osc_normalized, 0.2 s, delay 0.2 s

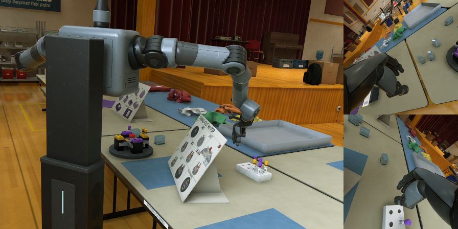R 533 -492 944, 0 1 -100, 92 39 0, 20, tips 17 29 124, 25 65 125, 6 65 125, -13 40 66. L 591 362 1090, 0 0 -100, -89 46 0, 39, tips 17 -19 124, 26 -74 125, 6 -75 124, -13 -40 66. Base. Camera -1066 -732 1425, 91 34 -23, 37 -93 8

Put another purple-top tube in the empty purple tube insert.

[0.002, -0.197, -0.021, -0.002, 0.003, -0.103, 0.59, 0.000, 0.000, 0.000, 0.000, 0.000, 0.000, 0.000, 0.000, 0.000, 0.000, 0.000, 0.000, 0.000, 0.000, 0.000, 0.000, 0.000, 0.000, 0.19, 0.000, 0.000, 0.000, 0.000, 0.000, 0.000, 0.000, 0.000, 0.000, 0.000, 0.000, 0.000, 0.000, 0.000, 0.000]
